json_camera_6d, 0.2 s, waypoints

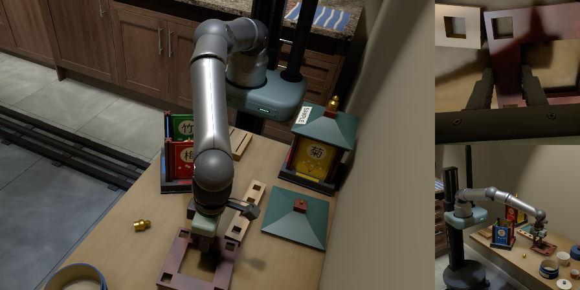R -25 214 758, -8 75 66, -25 62 -74, 33. Camera 686, 8 -75 -65
{"arm": {"position": [-0.025, 0.214, 0.758], "rotation": [0.966, 0.221, -0.137, -0.248, 0.623, -0.742], "gripper": 0.033}}

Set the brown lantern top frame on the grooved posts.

{"arm": {"position": [-0.022, 0.184, 0.731], "rotation": [0.957, 0.240, -0.160, -0.278, 0.616, -0.737], "gripper": 0.023}}
